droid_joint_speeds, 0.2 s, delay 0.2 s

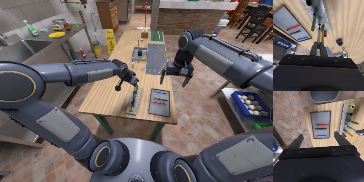R joints -18 18 13 81 -21 91 31, 430 -119 275, 0 0 -100, 0 100 0, 110. L joints -11 12 8 109 -22 37 -1, 479 106 180, 43 -25 -87, 50 86 0, 10. Torso joints 430. Camera 47 14 638, 62 11 -77, 18 -98 0

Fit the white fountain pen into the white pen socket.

[0.00, 0.00, 0.00, 0.00, 0.00, 0.00, 0.00, 0.00, 0.01, 0.11, -0.06, 0.14, -0.09, -0.25, 0.06, 1.00, 0.000]
